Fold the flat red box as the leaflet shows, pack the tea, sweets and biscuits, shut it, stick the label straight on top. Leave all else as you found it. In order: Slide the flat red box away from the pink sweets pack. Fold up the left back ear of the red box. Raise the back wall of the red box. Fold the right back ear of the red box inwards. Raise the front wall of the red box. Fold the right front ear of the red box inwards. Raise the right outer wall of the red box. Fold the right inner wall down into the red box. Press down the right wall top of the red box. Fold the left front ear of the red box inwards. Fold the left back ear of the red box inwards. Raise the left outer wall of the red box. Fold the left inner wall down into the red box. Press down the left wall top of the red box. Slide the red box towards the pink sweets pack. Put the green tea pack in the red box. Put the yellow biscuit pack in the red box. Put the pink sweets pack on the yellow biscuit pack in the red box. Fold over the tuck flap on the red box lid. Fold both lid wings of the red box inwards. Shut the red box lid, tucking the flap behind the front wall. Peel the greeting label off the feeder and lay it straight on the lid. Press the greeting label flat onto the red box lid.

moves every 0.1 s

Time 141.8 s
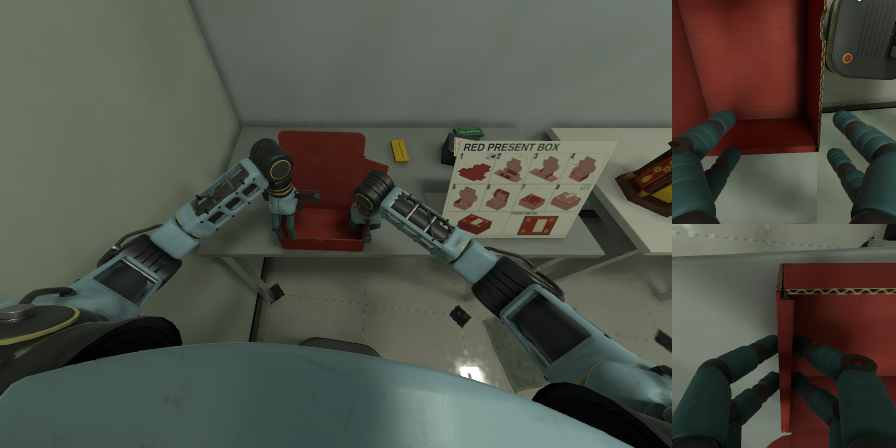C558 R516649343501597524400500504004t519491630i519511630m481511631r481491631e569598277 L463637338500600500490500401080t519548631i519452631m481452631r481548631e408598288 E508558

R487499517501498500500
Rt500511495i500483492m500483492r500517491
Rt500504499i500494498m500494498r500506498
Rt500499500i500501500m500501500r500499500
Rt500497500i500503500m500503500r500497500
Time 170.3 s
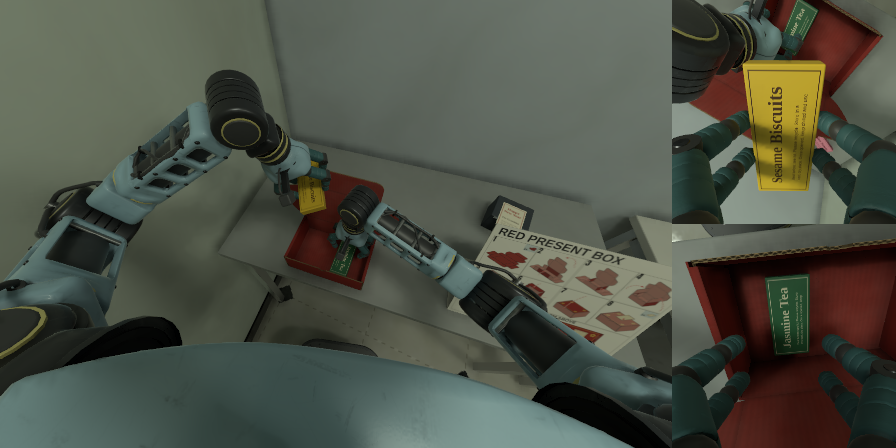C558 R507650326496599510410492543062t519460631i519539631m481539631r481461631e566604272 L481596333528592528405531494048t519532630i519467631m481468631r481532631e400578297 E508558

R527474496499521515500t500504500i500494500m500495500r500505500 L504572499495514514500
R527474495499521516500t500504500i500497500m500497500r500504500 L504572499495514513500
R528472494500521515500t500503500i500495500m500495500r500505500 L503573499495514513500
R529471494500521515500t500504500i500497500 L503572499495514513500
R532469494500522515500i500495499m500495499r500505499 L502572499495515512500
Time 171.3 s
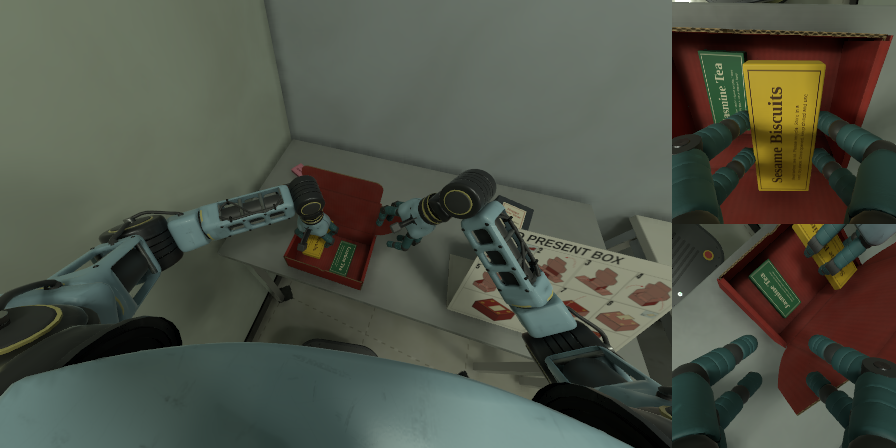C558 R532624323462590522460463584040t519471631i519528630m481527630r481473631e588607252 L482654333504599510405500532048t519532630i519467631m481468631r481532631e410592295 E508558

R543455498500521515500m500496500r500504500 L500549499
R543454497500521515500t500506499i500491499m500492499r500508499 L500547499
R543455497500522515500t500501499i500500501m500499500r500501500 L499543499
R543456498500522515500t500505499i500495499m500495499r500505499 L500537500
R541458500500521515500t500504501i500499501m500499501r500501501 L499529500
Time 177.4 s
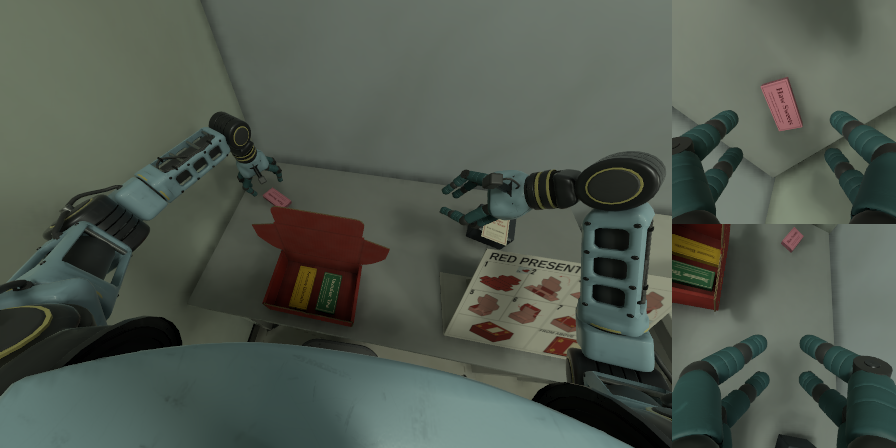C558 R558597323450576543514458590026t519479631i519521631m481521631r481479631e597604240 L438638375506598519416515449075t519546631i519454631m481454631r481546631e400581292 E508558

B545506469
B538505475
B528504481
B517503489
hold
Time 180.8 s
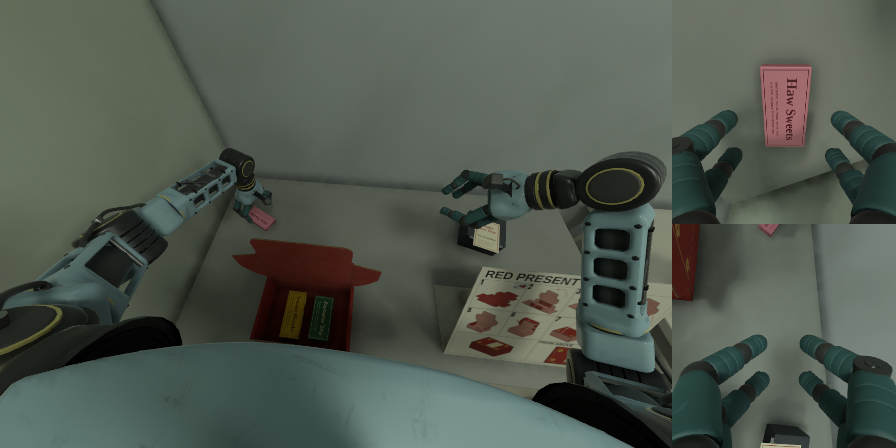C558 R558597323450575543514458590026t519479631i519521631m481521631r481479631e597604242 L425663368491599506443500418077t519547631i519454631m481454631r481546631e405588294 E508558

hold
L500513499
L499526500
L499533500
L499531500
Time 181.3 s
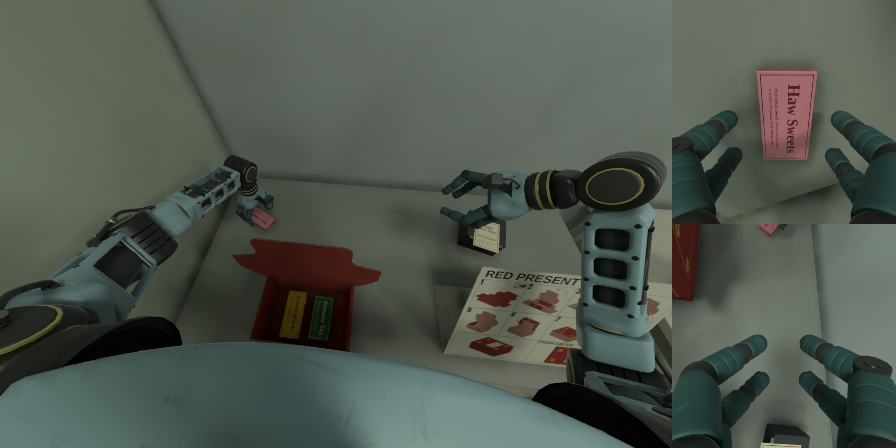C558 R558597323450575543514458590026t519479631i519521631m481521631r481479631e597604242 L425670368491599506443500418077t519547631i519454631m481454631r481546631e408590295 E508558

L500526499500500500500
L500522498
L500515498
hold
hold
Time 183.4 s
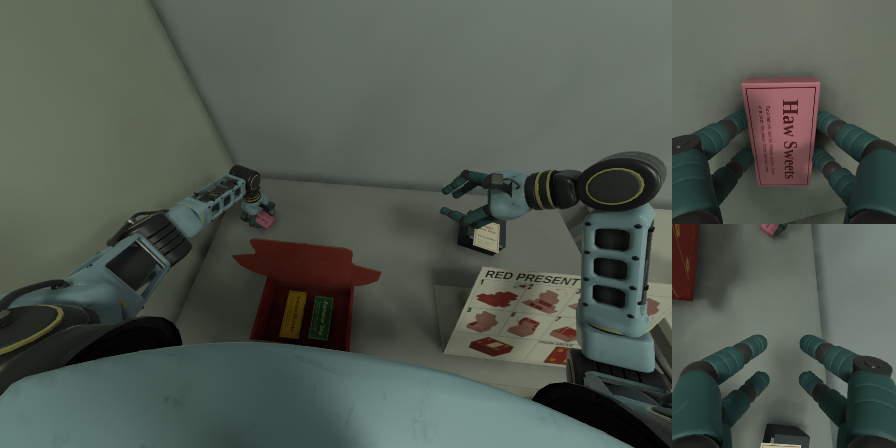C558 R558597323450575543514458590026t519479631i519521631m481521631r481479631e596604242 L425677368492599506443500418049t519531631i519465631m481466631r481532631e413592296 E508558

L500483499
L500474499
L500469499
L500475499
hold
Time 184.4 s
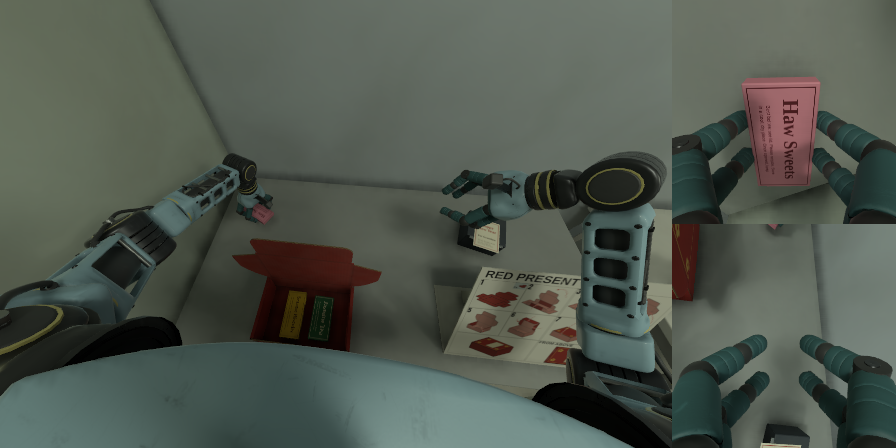C558 R558597323450575543514458590026t519479631i519521631m481521631r481479631e597604242 L425667368491599506442500418049t519531631i519465631m481467631r481532631e407590295 E508558

L496472507500503498500
L494455512500506497500e490481507
L494445513499508496500
L494438516499509494500
L495436517499509493500
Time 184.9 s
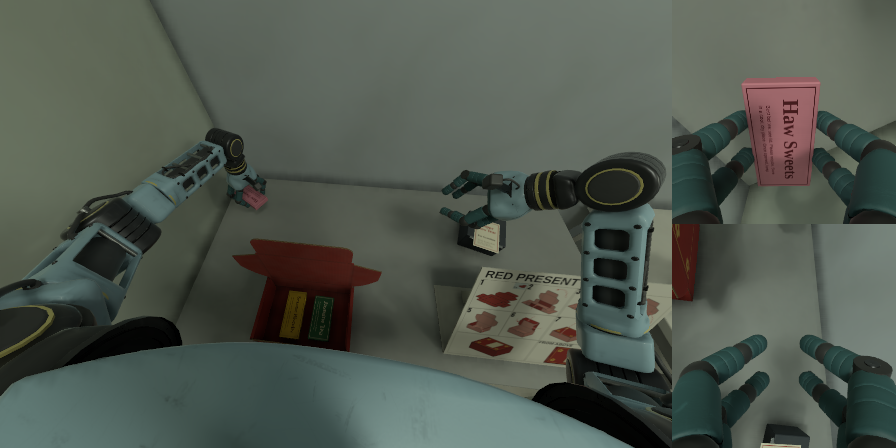C558 R558597323450575543514458590026t519479631i519521631m481521631r481479631e597604241 L423649373497600506435503424049t519531631i519465631m481467631r481532631e404583297 E508558

L494435517499509492500
L494435516500508492500
L493435514501508493500
L492436513502508493500
L493440512502508494500
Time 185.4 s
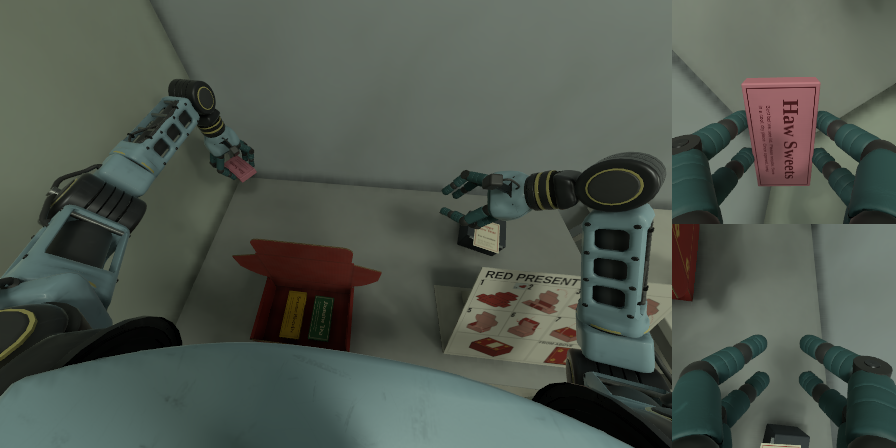C558 R558597323450575543514458590026t519479631i519521631m481521631r481479631e597604241 L421625380508600506428510431049t519531631i519465631m481467631r481532631e402574301 E508558

L493447510503508495500
L496463507
L498480503502503498500
hold
hold
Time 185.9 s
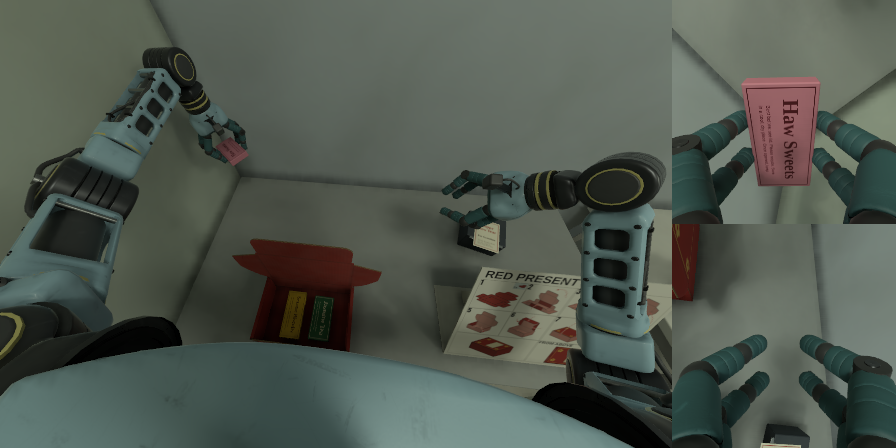C558 R558597323450575543514458590026t519479631i519521631m481521631r481479631e597604241 L419611383513599508424515437049t519531631i519465631m481467631r481532631e403568303 E508558

L500499498500500500500
hold
B497499501
B489498503
B476496507
L500497495 B464493511
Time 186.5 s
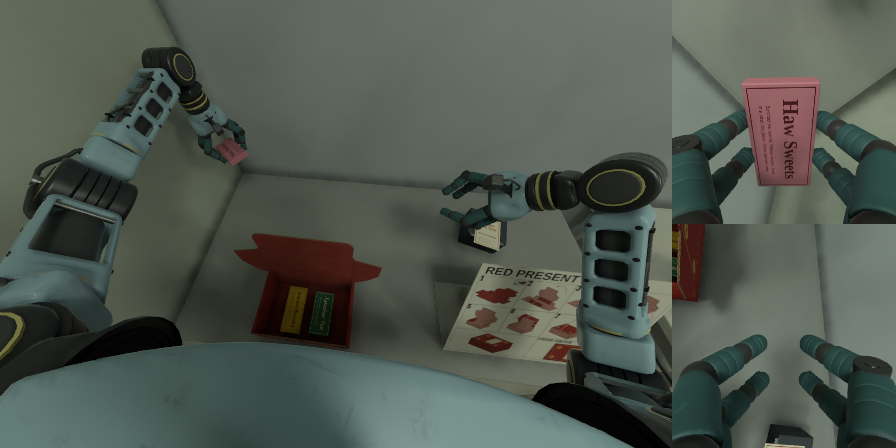C558 R557598322450576542514459590026t519479631i519521631m481521631r481479631e596604239 L419612382513599507424515437049t519531631i519465631m481467631r481532631e402568300 E508558

B452490514
B444489516
B437488518
B434487519
B433486520
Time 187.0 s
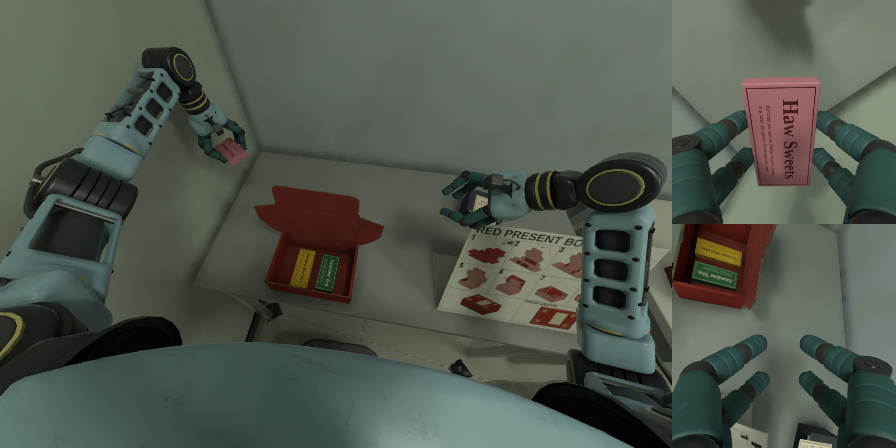C558 R558597323450576543514458590026t519479631i519521631m481521631r481479631e597604241 L419611383513599508424515437049t519531631i519465631m481467631r481532631e403568303 E508558

B436487519
B440488518
B447489516
B455491513
B467493510
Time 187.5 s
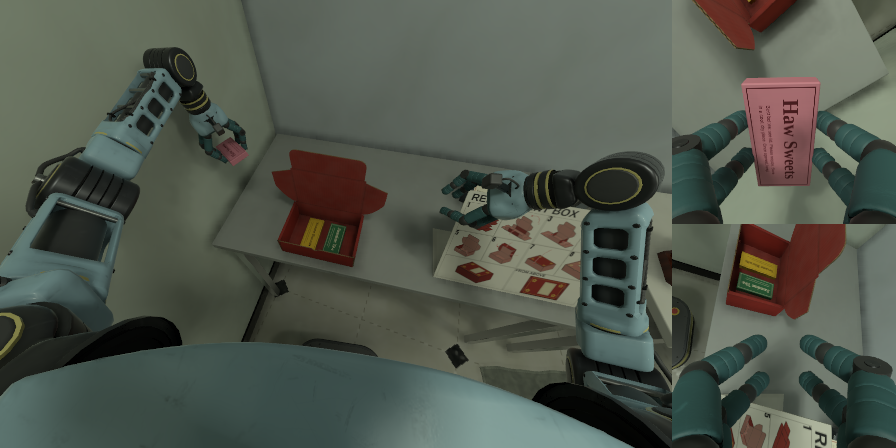C558 R558597324450575543514458590026t519479631i519521631m481521631r481479631e597604243 L419611384513599508424515437049t519531631i519465631m481467631r481532631e403568305 E508558

B479496506
hold
hold
hold
hold
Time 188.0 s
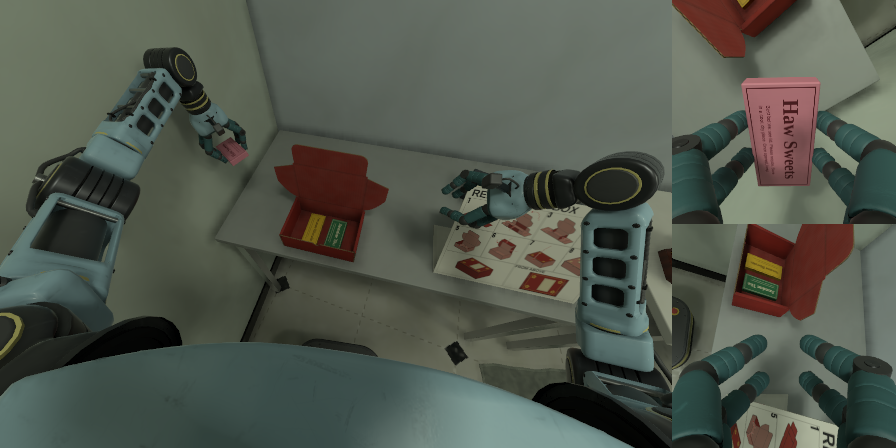C558 R558598323450576543514458590026t519479631i519521631m481521631r481479631e597604241 L419612383513599507424515437049t519531631i519465631m481467631r481532631e403568302 E508558

hold
hold
hold
hold
hold
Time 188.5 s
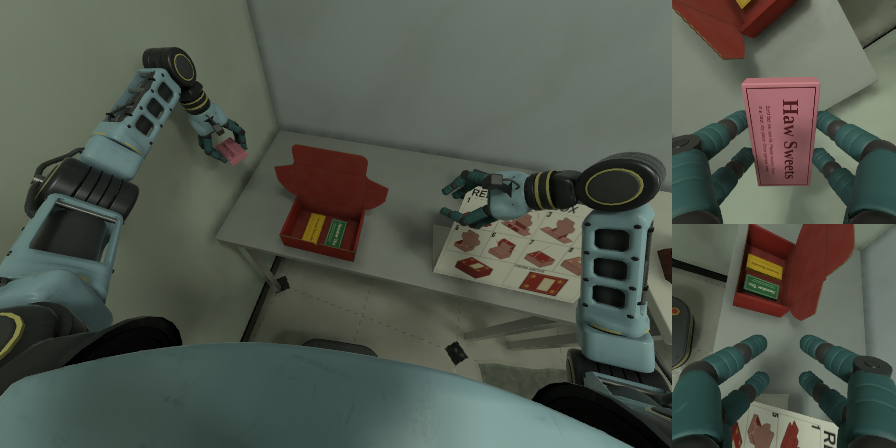C558 R558597323450575543514458590026t519479631i519521631m481521631r481479631e597604242 L419611383513599508424515437049t519531631i519465631m481467631r481532631e403568303 E508558

hold
hold
hold
R500500498 L500499498
R500504499e500504501 L500503499e502504502
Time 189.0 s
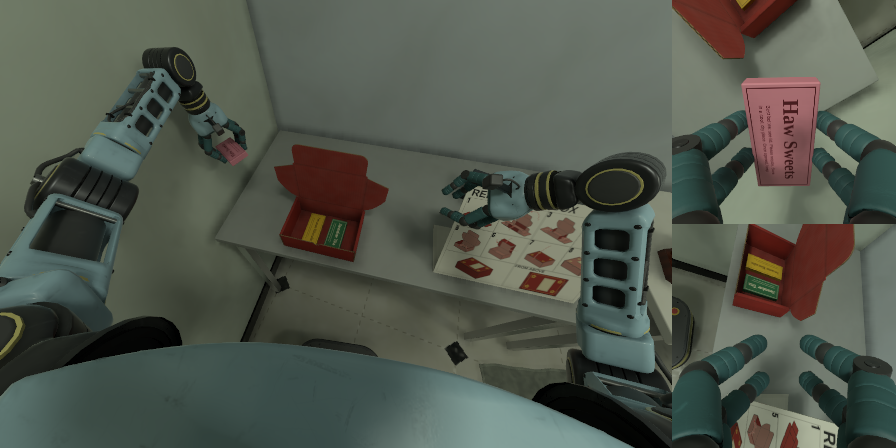C558 R558597323450575543514458590026t519479631i519521631m481521631r481479631e597604241 L419611383513599508424515437049t519531631i519465631m481467631r481532631e403568303 E508558

R500511499e500511502 L501510499e502511502
R500519499e500520502 L501519499e502520501
R501527499e500526500 L501527498e502526501
R501534499e499529497 L500533498e502530500
R501533499e499529497 L500532498e502529501
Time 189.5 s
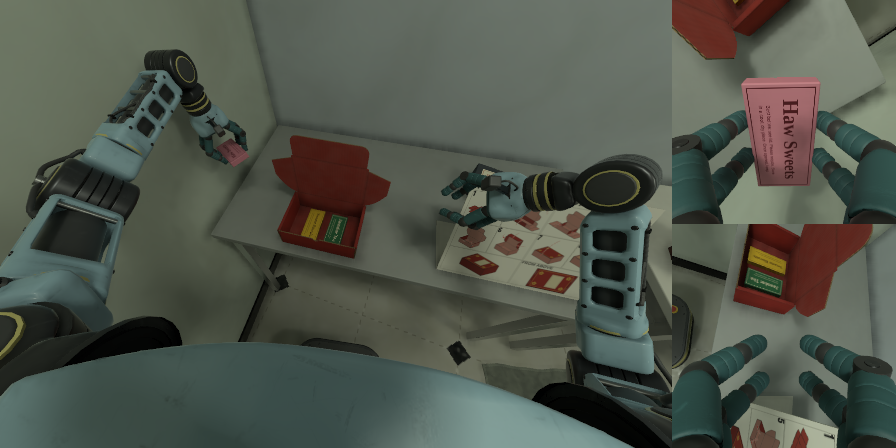C558 R558599323450575543513458590026t519479631i519521631m481521631r481479631e596603241 L419613383513599508424515437049t519531631i519465631m481467631r481532631e403568303 E508558

R500529498e499528500 L500528499e502527501
R500527498e500528501 L500526499e502527501
R500528499e500528501 L500527498e502528501
R500528499e500528501 L500527498e502528501
R500527499e500527502 L500526498e502527501
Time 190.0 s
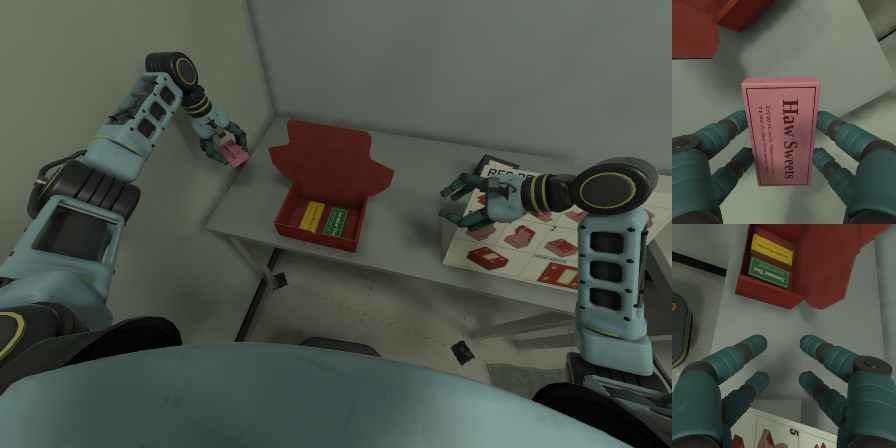C558 R558599323450575543514458590026t519479631i519521631m481521631r481479631e596604240 L419613383513599508424515437049t519531631i519465631m481467631r481532631e403568303 E508558

R500526499e500527502 L500526499e502526501
R500525499e500527502 L500525499e502526501
R501523499e501526503 L500522499e502525502
R501518499e501523505 L501517498e501522502
hold
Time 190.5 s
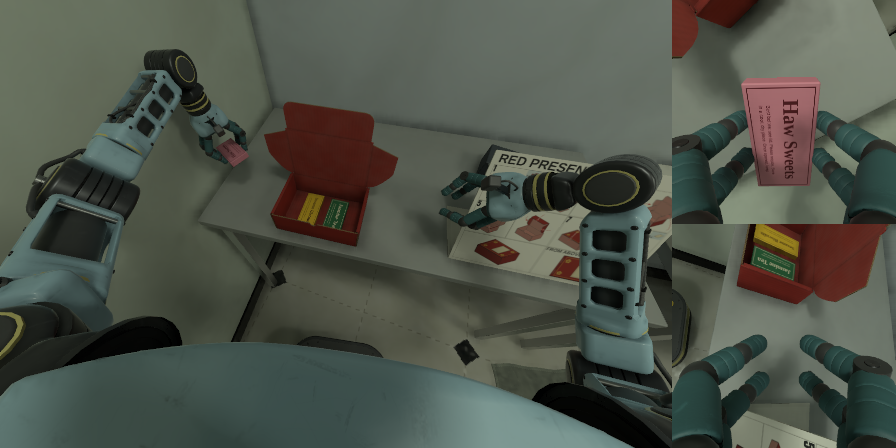C558 R558598323450575543514458590026t519479631i519521631m481521631r481479631e596604241 L419612383513599508424515437049t519531631i519465631m481467631r481532631e403568303 E508558

R500504498
hold
hold
hold
hold
L512501490500507501500
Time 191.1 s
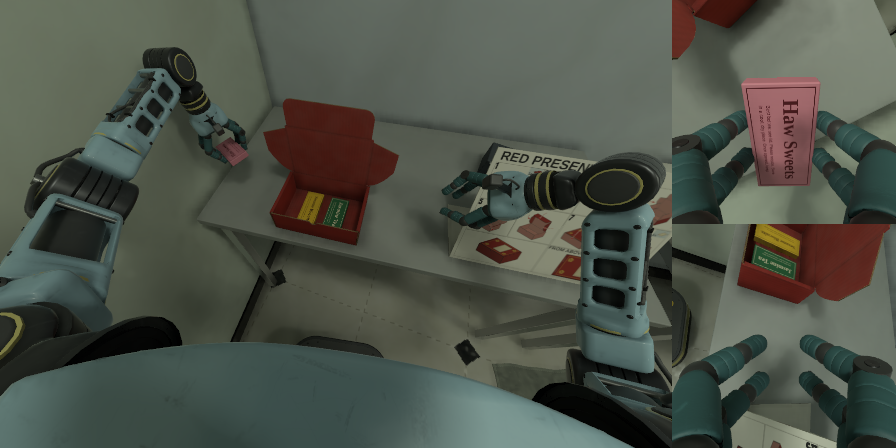C558 R558597323450575543514458590026t519479631i519521631m481521631r481479631e597604241 L419611383513599508424515437049t519531631i519465631m481467631r481532631e403568303 E508558

L525503481501513502500
L536505472501520504500
L542508468501523505500
L544510468501525505500
L547512469501526505500
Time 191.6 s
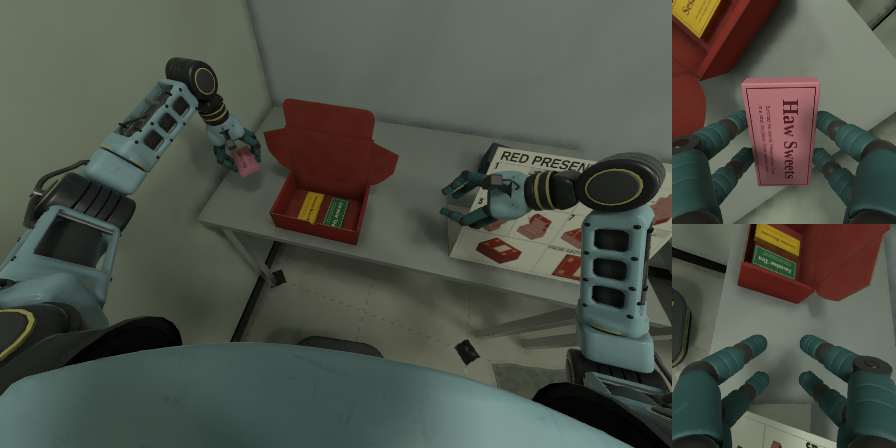C558 R558597323450575543514458590026t519479631i519521631m481521631r481479631e597604241 L432614374509599507410511457049t519531631i519465631m481467631r481532631e399573299 E508558

L550512471501526505500
L554511472501526505500
L558509474502526504500
L561507476503526504500
L562507477503526503500
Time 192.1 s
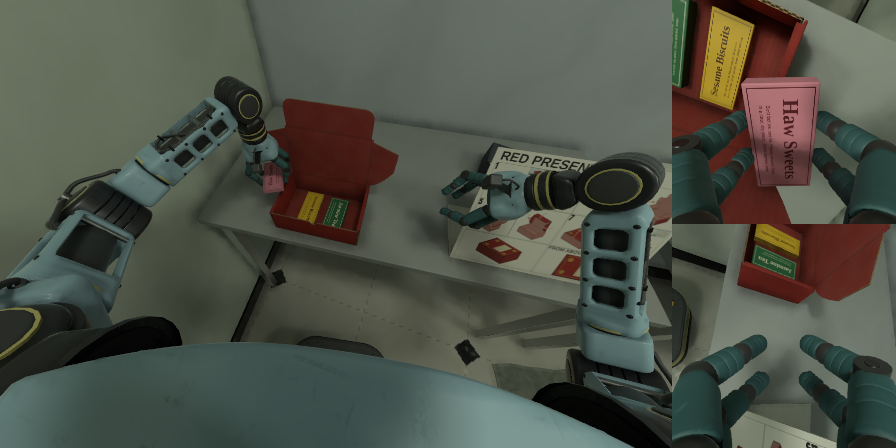C558 R557597323450576543514458590026t519479631i519521631m481521631r481479631e596604241 L453618363505600507400505493049t519531631i519465631m481467631r481532631e404577300 E508558

L560506477504525503500
L553506479504523503500
L543507481503520503500
L528511487501514502500
L514516493
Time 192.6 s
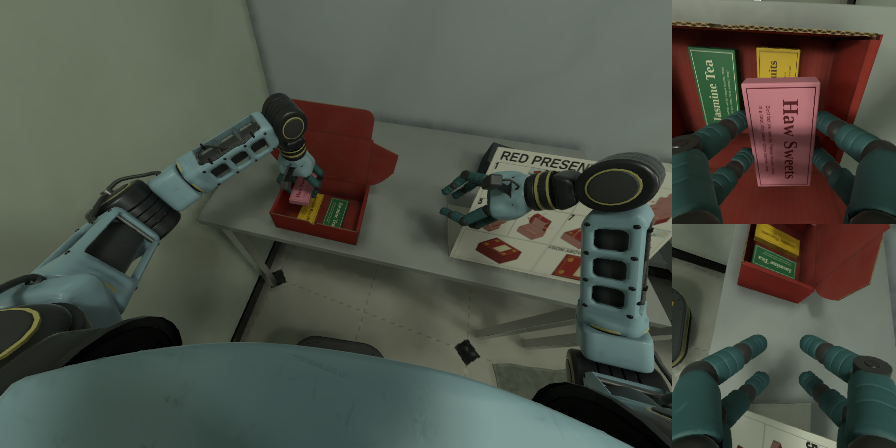C558 R557597323450575543514458590026t519479631i519521631m481521631r481479631e596604241 L473622355502599510403500523049t519531631i519465631m481467631r481532631e412580304 E508558

L504527497
L500536499
L499540499
L499538499
L499530499e500507496
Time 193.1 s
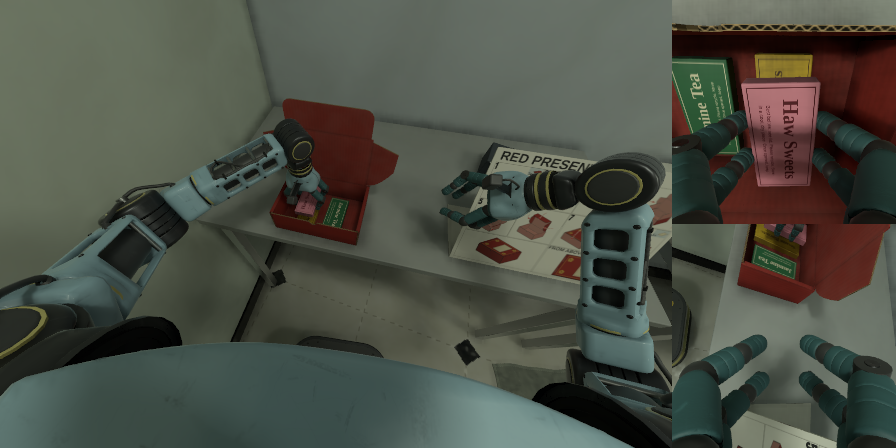C558 R557597323450575543514458590026t519479631i519521631m481521631r481479631e596604241 L475635355502600509403500526049t519531631i519465631m481467631r481532631e414585302 E508558

L499523499t500494499i499510499m499510499r499491499
L499513499t500498500i500504500m500503500r500497500
Lt500501500i500499500m500499500r500501500
Lt500503500i500497500m500497500r500503500
L500499499t500505500i500495500m500495500r500505500
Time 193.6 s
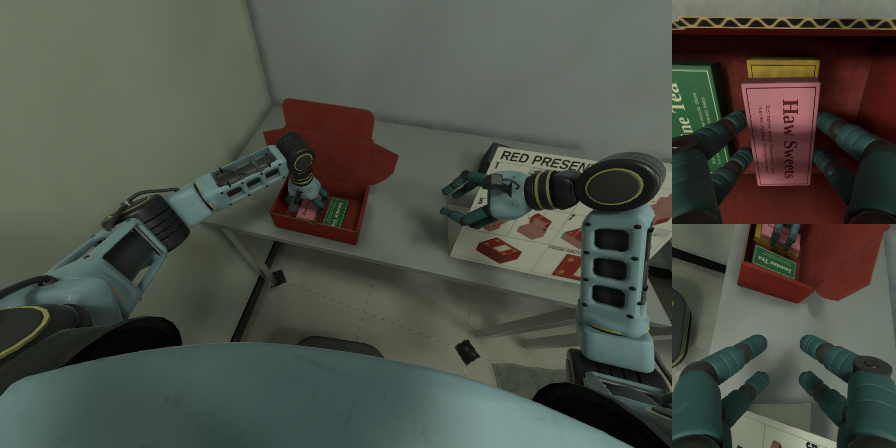C558 R557597323450575543514458590026t519479631i519521631m481521631r481479631e596604241 L475641355502600510403500526052t519533631i519464631m481465631r481534631e414586301 E508558

Lt500510500i500491500m500491500r500509500
Lt500508500i500495500m500494500r500507500
Li500498500m500497500
Lt500501500
L499494499
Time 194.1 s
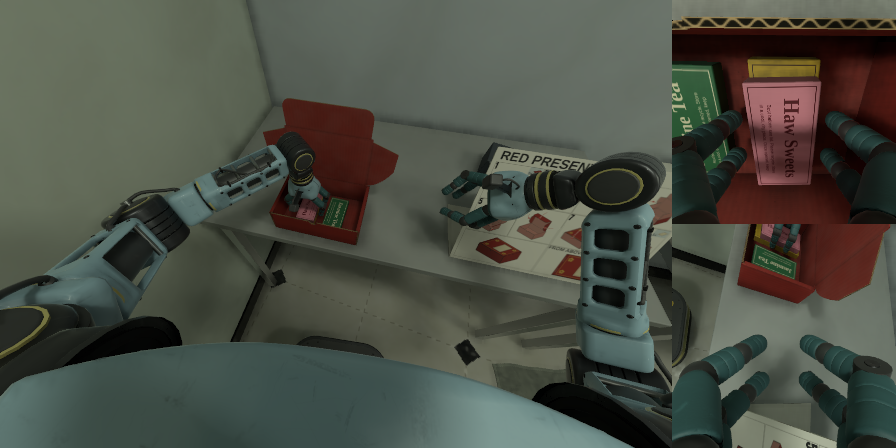C558 R557597323450575543514458590026t519479631i519521631m481521631r481479631e596604242 L475641355502599510403500526068t519542631i519457631m481458631r481542631e414586301 E508558

L499487499
L499474499
L500464499
L500458499
L500459499
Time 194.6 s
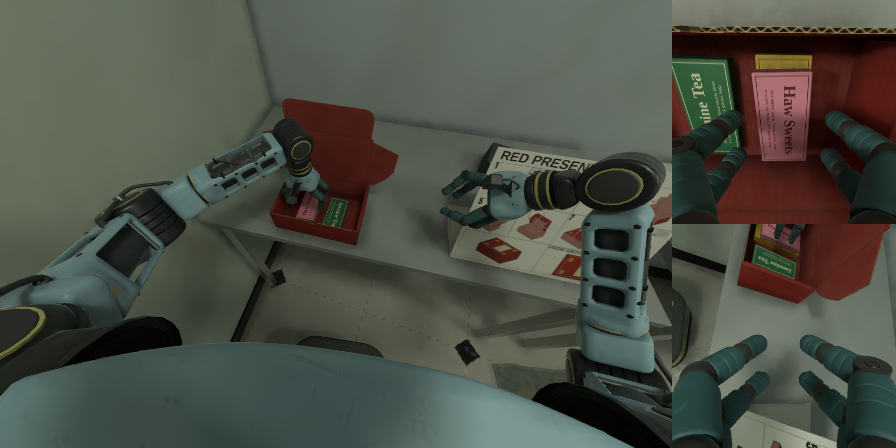C558 R557597323450575543514458590026t519479631i519521631m481521631r481479631e596604242 L475633355503599510403500526068t519542631i519458631m481458631r481542631e413583302 E508558

L499470499
hold
L499494499500500500500
hold
hold
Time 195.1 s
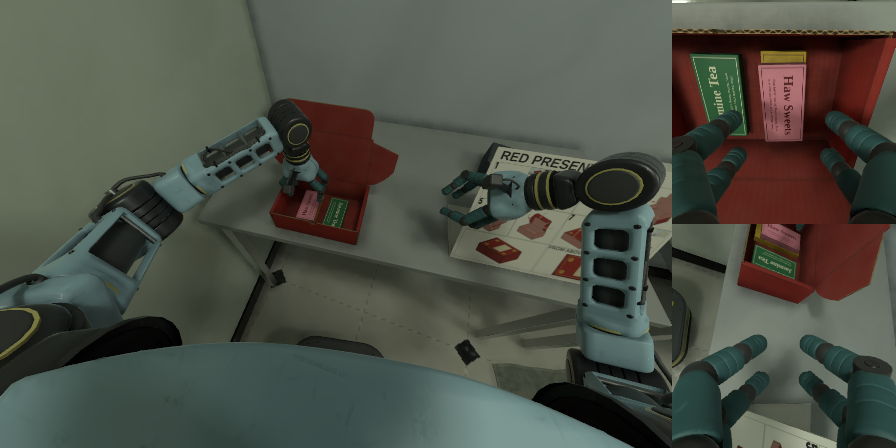C558 R557597323450575543514458590026t519479631i519521631m481521631r481479631e596604242 L475624355503599510403500526068t519542631i519458631m481458631r481542631e413580304 E508558

R493498512496502503500 L495490500497495496500t500499500m500501500r500499500
R487497527492504505500 L490481502493490492500t500495500i500507500m500508500r500492500
R479495543488507508500 L485475505489486489500t500497500i500503500m500503500r500497500
R474494552486510509500 L483475507488484488500t500493499i500511499m500511499r500489499
R470491556485511511500 L481476509488483488500t500499500i500501500m500501500r500499500
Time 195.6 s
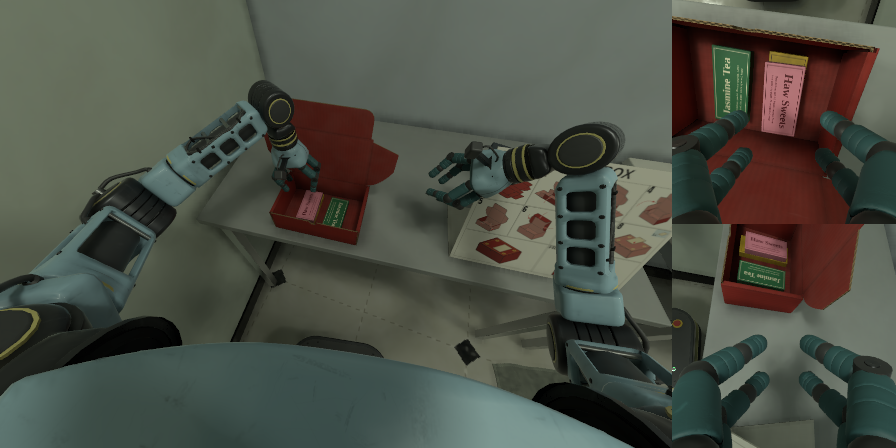C558 R552596334447576537522470593026t519479631i519521631m481521631r481479631e593602255 L471617356512599501401511513059t519538631i519462631m481463631r481537631e411579303 E508558

R469489556485510511500 L480478509488482488500t500493500i500510499m500510499r500490499
R468493553484509510500 L478479509488482488500t500499500i500499500m500499500r500501500
R468499549485508508500 L478481509488482488500i500501500m500501500r500499500
R470506538487507505500 L478480507488482489500t500499500i500499500m500498500r500502500
R475511526491506503500 L478479506488482489500t500499500m500501500r500499500
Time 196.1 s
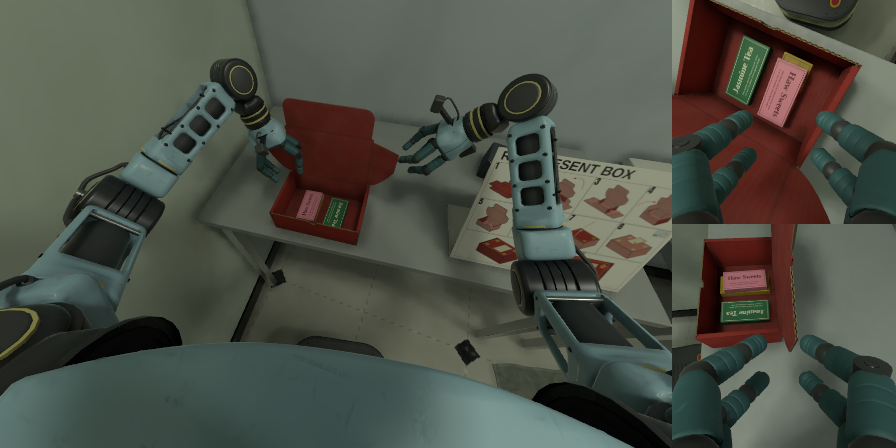C558 R539595356441576526536496593026t519479631i519521631m481521631r481479631e582593276 L462608360531594489406529481051t519534631i519466631m481467631r481533631e408577302 E508558

R478515515 L480475504488482489500t500494500i500510499m500510499r500490499
R481519508 L483472504488482489500t500496500i500505500m500504500r500496500
R481522505 L487469504487482489500t500494499i500509499m500508499r500492499
R482522504500501500500 L490468506487483489500t500487497i500518495m500518495r500482495e499486505
R486517503 L492467508487483488500t500497500i500504500m500504500r500496500e501484507
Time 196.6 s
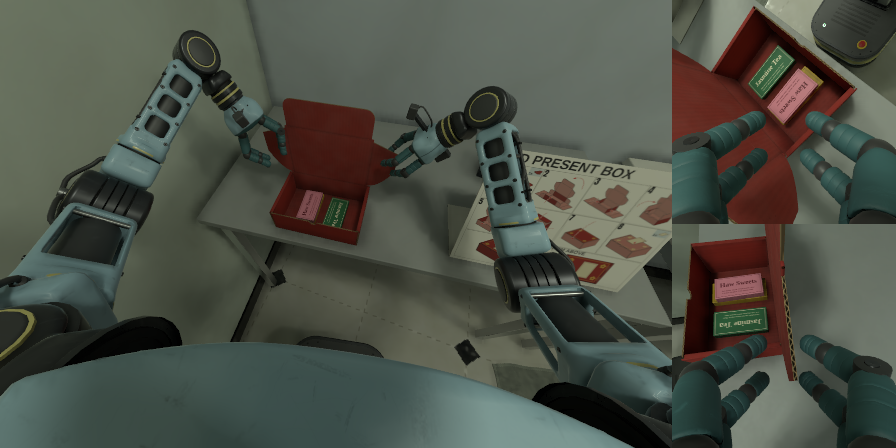C558 R531603360441577525539499592026t519479631i519521631m481521631r481479631e577594278 L457596362549586483420537453025t519523629i519481629m481481629r481519629e406574303 E508558

L494466510487483488500t500494499i500510498m500510498r500490498
L496467512487483488500t500504502i500493503m500492503r500508503
L498468513487483489500t500501501i500495502m500494502r500506502
L499470515487483489500
L500472516486483490500i500499500m500499500r500501500
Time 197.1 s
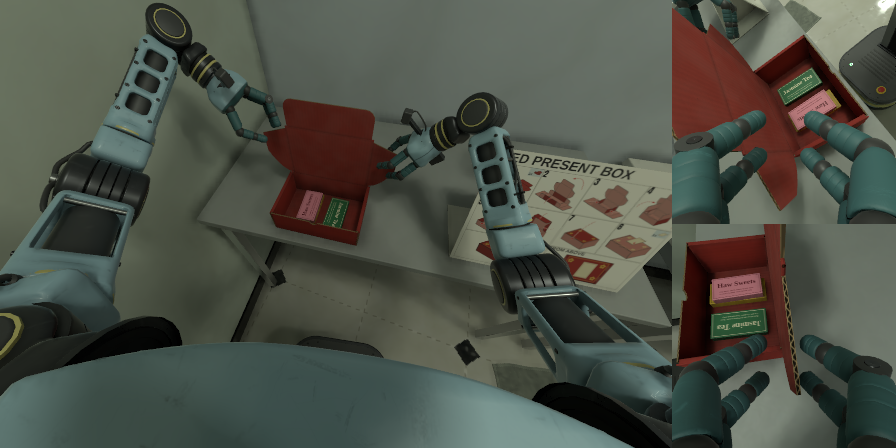C558 R530605361441577526539499592026t519479631i519521631m481521631r481479631e576595278 L455584367565574482438537431030t519524631i519477631m481477631r481523631e408568306 E508558

L500474516486482490500t500499500i500499500
L501476517486482490500t500501500i500501500m500500501
L502478517486482490500t500496499i500507498m500507498r500493498
L503480517486483490500t500497500i500502500m500502500r500498500
L505482516485485491500t500493498i500510497m500510497r500491497
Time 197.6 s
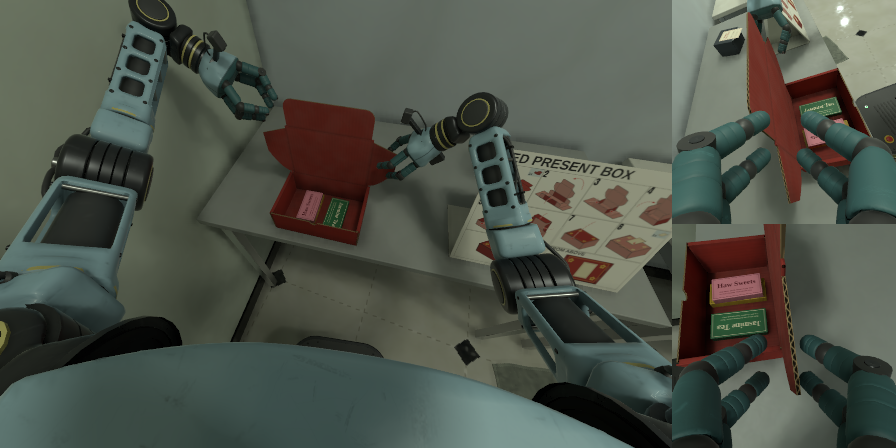C558 R530605361441577526539499592026t519479631i519521631m481521631r481479631e576595278 L456574376579559486464527410024t519521630i519481630m481480630r481519630e412563309 E508558

L506485514486487492500t500500501i500498501m500499501r500502501
L509492508490491494500
L512500502r500504502
L517508496
L522513492
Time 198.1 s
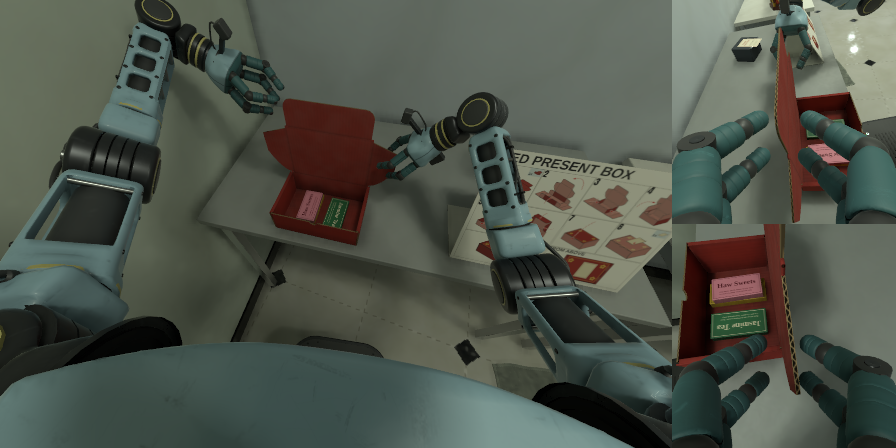C558 R530605360441577526539499592026t519479631i519521631m481521631r481479631e576595278 L461573379584552488475518405025t519521631i519479631m481480631r481521631e416560311 E508558

L526516491500500500500m500499500
L527516491
L520511493
hold
L504501497
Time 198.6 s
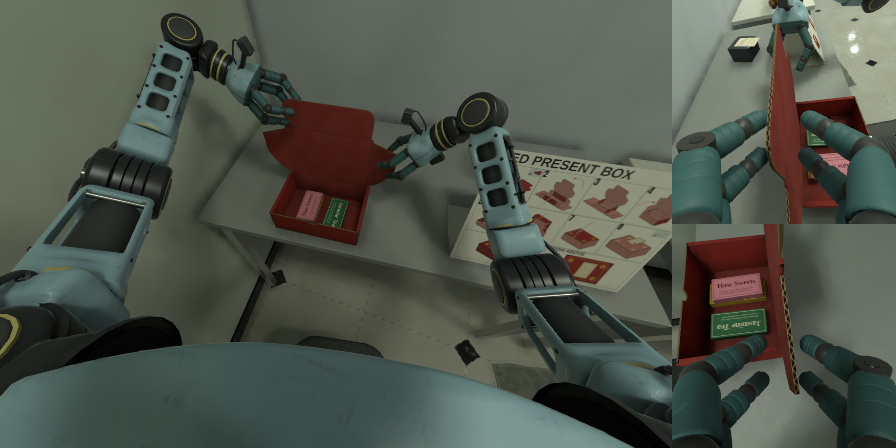C558 R530605360441577526539499592026t519479631i519521631m481521631r481479631e576595278 L468578376584552488475518405026t519521631i519479631m481479631r481521631e416568309 E508558

Rt500506500i500496501m500495500r500506500 Lt500495500i500505500m500505500r500495500
hold
Rt500506500i500495500m500495500r500506500 Lt500495500i500505500m500505500r500495500
Rt500506500i500494500m500495500r500506500 Lt500495500i500505500m500505500r500495500
Rt500506500i500494500m500495500r500506500 Lt500495500i500505500m500505500r500495500
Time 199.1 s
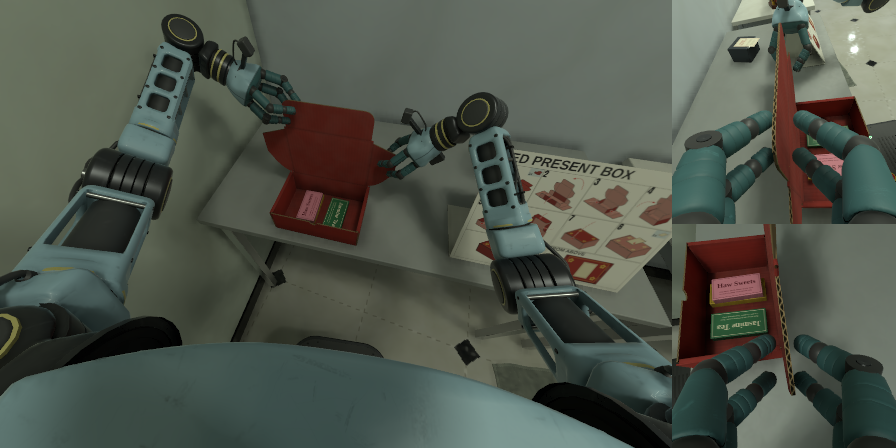C558 R530605360441577526539499592014t519486632i519516631m481516631r481485631e576595278 L469578376584552488475518405015t519515631i519484631m481484631r481516631e416568309 E508558

Rt500506500i500495500m500495500r500506500 Lt500495500i500505500m500505500r500495500
Rt500506500i500494500m500495500r500506500 Lt500495500i500505500m500505500r500495500
Rt500506500i500494500m500495500r500506500 Lt500495500i500505500m500505500r500495500
Rt500501499i500494500m500499500r500505500 Lt500495500i500500499m500505500r500495500
Rt500503498i500498499m500497499r500502499 Lt500495500m500505500r500499500
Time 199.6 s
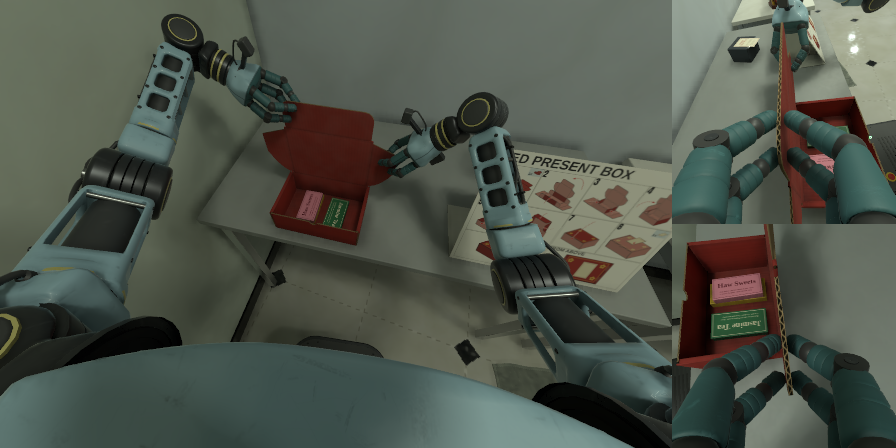C558 R530605360441577526539499592001t519491632i519508632m481512632r481494631e576595278 L468578376584552488475518405002t519507631i519488631m481492631r481510632e416568309 E508558

Rt500513494i500485492m500483492r500514492 L501500498t500498499i500506498m500503499r500495498
Rt500522488i500473482m500470482r500527482 Lt500491495i500519492m500515492r500483492
Rt500527483i500466474m500463474r500533474 Lt500483489i500531483m500527482r500471482
Rm500465475 Lt500478485i500536475m500533474r500464473
Rt500525484r500532476 Lm500532475r500465474
Rr500531476 Lm500532476
Lt500480487
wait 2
R501499497 L498500493506500498500
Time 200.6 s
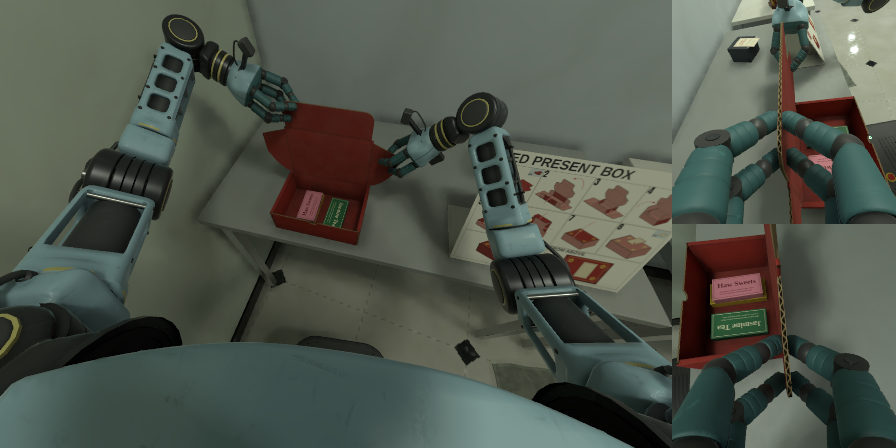C558 R529605360441577525539499592000t519494631i519506630m481509631r481496630e576595278 L469578376584552487475518405000t519503629i519491630m481495630r481507631e416569309 E508558

L497501487513500497500
R500499495 L496503484519500495500e471527478
L495504484522500494500
R500499496 L496505485523500494500
L497506487524501494500
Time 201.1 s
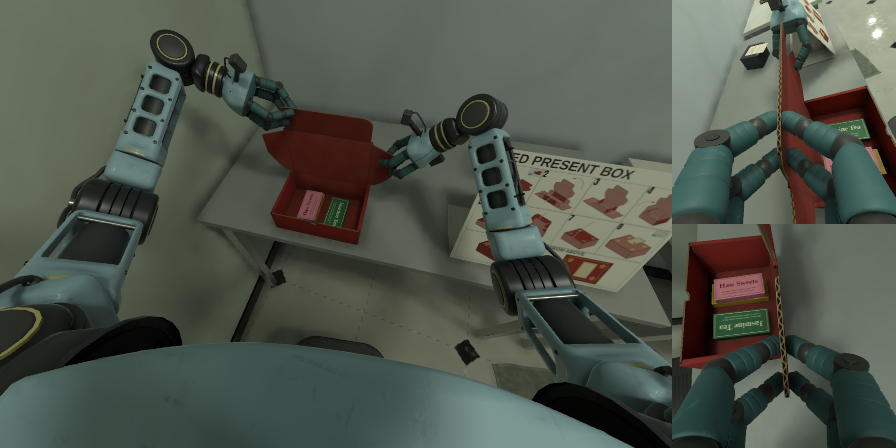C558 R529605360441577526539499592000t519494631i519506630m481509631r481496630e576595277 L468579372588548500477541412000t519503629i519491631m481495630r481507631e406578301 E508558

L497507488524501494500
L497508489525501494500i500536474
L497509490525500494500
L497510490525500494500
L498511491524500494500
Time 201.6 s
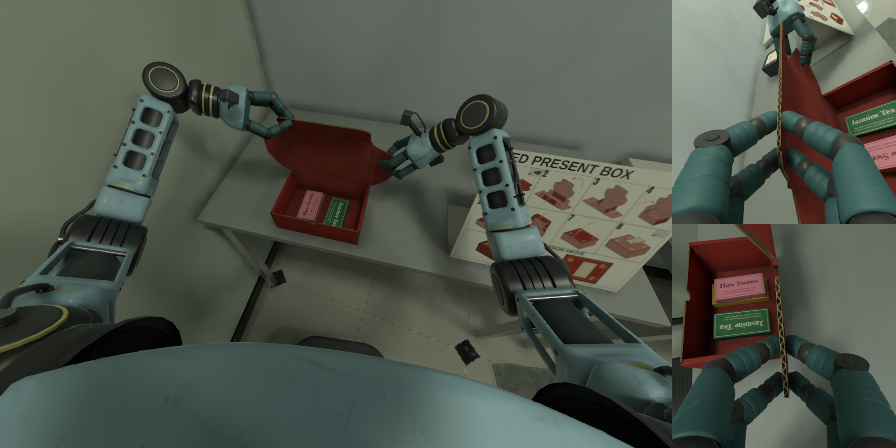C558 R529605360441577526539499592000t519494631i519506630m481509631r481496630e576595278 L467581368591538514482569430000t519503629i519491631m481495630r481507631e399587291 E508558

L498512492524500494500
L498513493524500494500t499481488
L498514493524500494500
L498514494524500494500
L498515495524500494500
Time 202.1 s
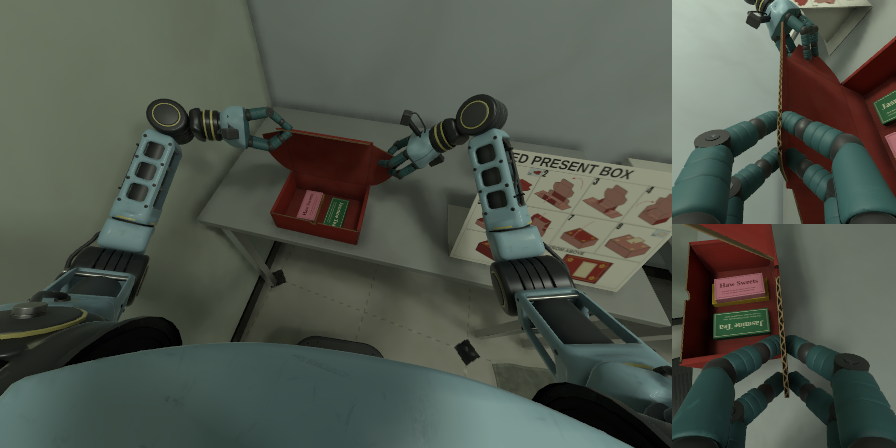C558 R529605360441577526539499592000t519494631i519506630m481509631r481496630e576595278 L466584366594523524489590457000t519503629i519491630m481494630r481507630e399596282 E508558

L499515496524500494500
Rt500524485m500465474r500531477 L499515497524500494500
L499515498524500494500
L499515499524499494500
L500515499523499494500r500467476
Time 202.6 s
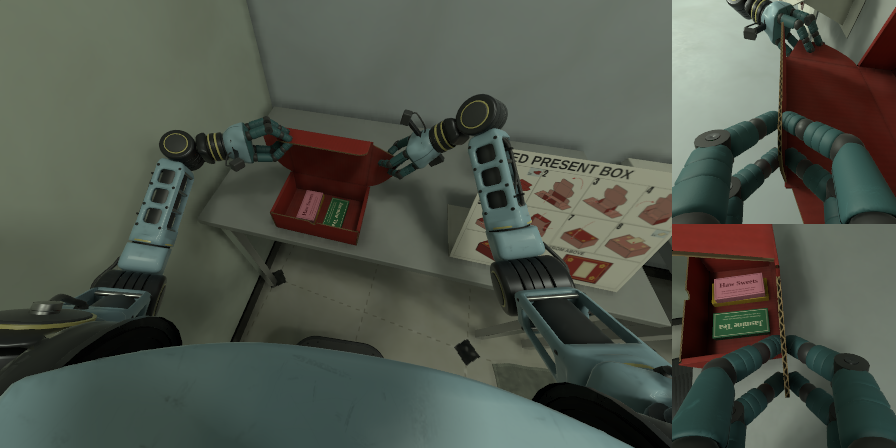C558 R529605360441577526539499592000t519494631i519506630m481509631r481496630e576595278 L466588365596507529497599487000t519504629i519491630m481494630r481506630e405605275 E508558

L500515499523499494500
L500515500523500494500
L500515501524500494500e520510501
L501515502524500494500
L501514503524499494500
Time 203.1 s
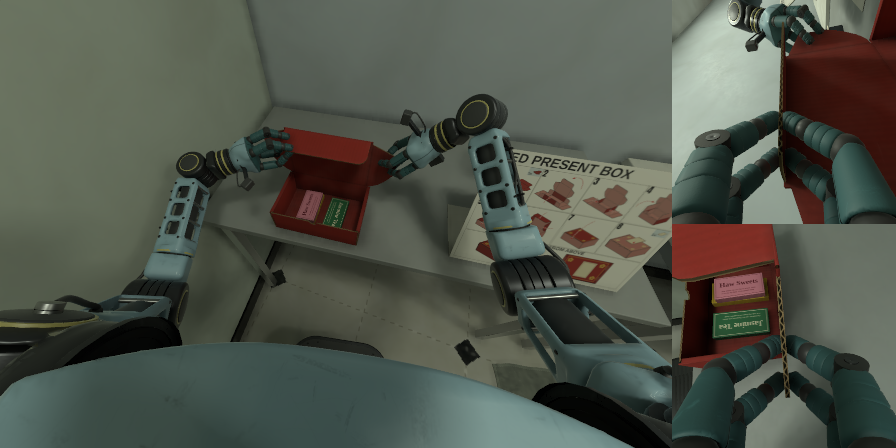C558 R529605360441577526539499592000t519494631i519506630m481509631r481496630e576595278 L466593365595487527507597524000t519504629i519491630m481493630r481506630e413610274 E508558

L501514504523499494500
L501513505523499494500
L501513506523500494500
L501512506521500495500t500485492i500528482m500527483r500475484
L501506502508500498500t500495497i500510495m500510495r500491495
